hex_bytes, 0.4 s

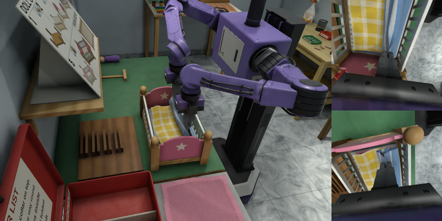R 80 639 895, 4 100 1, 98 -4 20, 3. L 118 639 710, 4 100 1, 98 -4 20, 3. Base. Camera 793, 3 63 77, 100 -5 0

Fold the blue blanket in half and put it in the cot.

8027958427D3803800F4B7FC79F8487CC812800FFF800800800
